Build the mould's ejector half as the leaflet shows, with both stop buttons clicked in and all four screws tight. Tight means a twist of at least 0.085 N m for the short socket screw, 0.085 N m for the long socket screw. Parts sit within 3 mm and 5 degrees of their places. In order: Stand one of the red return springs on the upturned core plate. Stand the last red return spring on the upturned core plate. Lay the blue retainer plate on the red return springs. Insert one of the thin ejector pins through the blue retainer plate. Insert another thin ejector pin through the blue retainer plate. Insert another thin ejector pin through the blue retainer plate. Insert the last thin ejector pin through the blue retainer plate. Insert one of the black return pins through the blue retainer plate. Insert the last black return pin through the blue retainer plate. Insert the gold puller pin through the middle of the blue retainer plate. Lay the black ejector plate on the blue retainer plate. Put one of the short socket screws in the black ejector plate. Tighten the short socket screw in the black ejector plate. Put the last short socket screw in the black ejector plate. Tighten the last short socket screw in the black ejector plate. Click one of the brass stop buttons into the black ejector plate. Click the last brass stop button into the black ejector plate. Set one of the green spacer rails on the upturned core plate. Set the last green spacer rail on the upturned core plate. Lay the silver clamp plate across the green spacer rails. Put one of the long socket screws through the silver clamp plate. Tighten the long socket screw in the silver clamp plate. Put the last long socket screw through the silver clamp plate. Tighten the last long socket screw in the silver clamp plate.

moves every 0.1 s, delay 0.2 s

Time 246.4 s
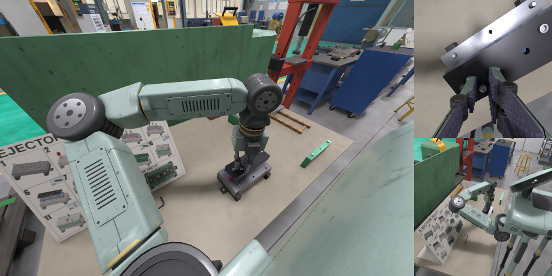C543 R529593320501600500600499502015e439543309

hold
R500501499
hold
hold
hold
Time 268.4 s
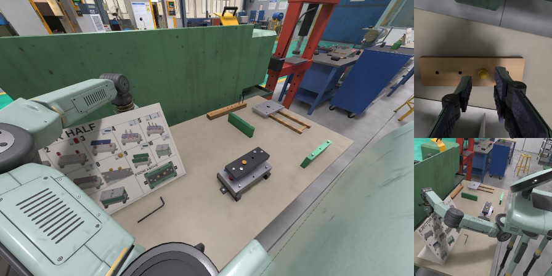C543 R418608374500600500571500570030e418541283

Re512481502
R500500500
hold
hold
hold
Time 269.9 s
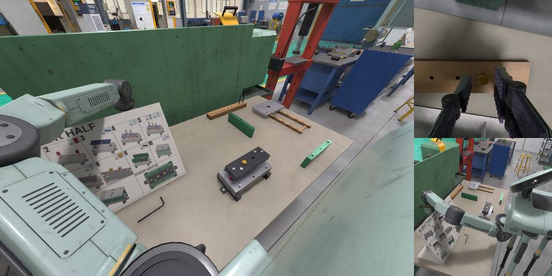C543 R418613374500600500571500570030e420539284

Re510486502
hold
hold
hold
R500507500e496507500
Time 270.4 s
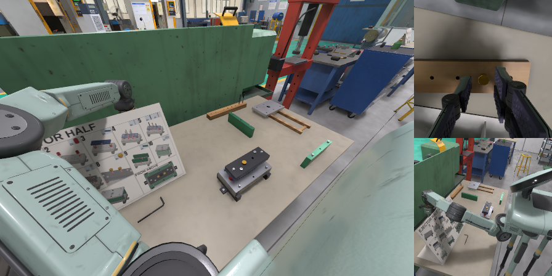C543 R418614374499600500571500570030e423535285

R500512500e492513499
R500510500e493511499
R500504500
hold
hold
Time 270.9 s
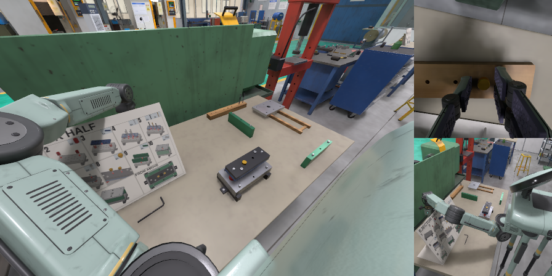C543 R418617374500600500571500570030e420539285

R500500500500500500471
hold
hold
hold
hold
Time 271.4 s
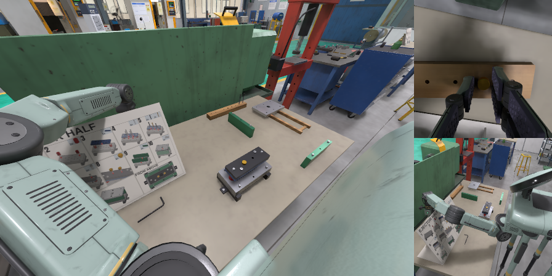C543 R418617374499600500571500570015e420539285

hold
hold
hold
hold
hold
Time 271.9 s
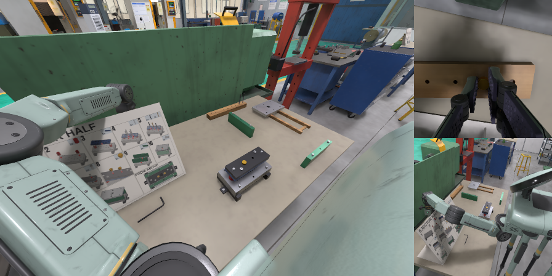C543 R418617374499600500571500570014e420538285

R500493500e497503498
R502486500500501500500e495505497
R513481503500504500500e495508499
R527481506500508500500e497510504
R541484509500512500500e498515510
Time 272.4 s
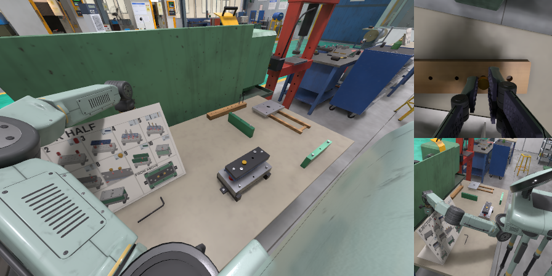C543 R420612374500600500573500569013e419540284

R549488510500515500500e498523516
R552490510500515500500e503519520
R552491510500515500500
R554491511499516499500
R554491511499516499500
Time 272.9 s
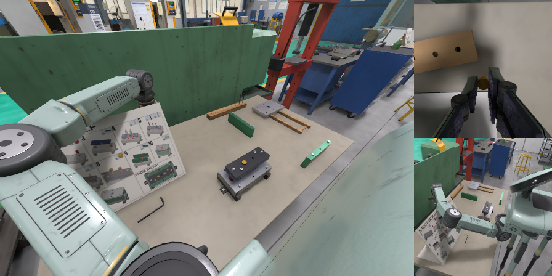C543 R444606379499600501587500549013e420548292

R553491511500516500500
R552490510501516500500
R553490509500516500500
R554491507500516499500
R552491499500516499500
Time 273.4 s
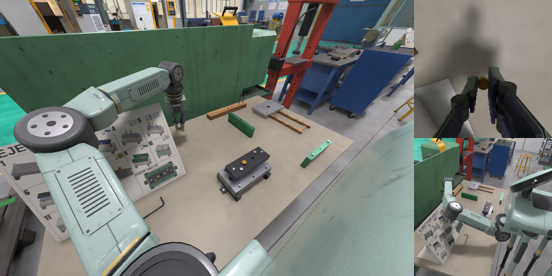C543 R472601384499600500598500521013e431546304

R551490488500517499500
R546489476500517500500
R542490467500517500500e501504503
R538491463500516500500e498507502
R537492462500515499500e501502502
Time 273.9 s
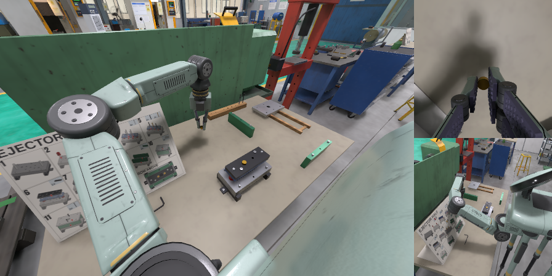C543 R498595376499600501600501491013e438544309

R537491461499515499500
R538490461499515500500
R538490461499516500500
R538491461499516500500
R537491461499516499500
